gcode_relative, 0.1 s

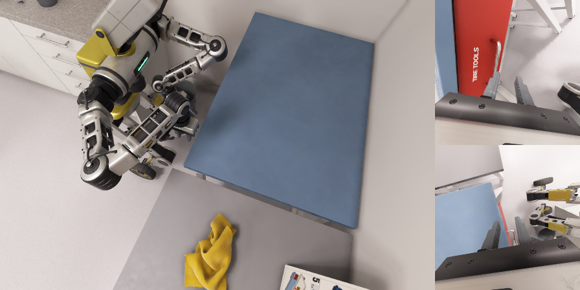R 358 -185 932, 0 0 -100, -100 0 0, 32. L 293 19 771, 70 -1 -72, -72 1 -70, 33. Base. Camera 597 -541 1719, -12 42 -90, 94 34 3

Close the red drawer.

T2 G91 G1 X-1.1 Y0.0 Z-0.1 A-0.1 B0.5 C0.0 S32.8
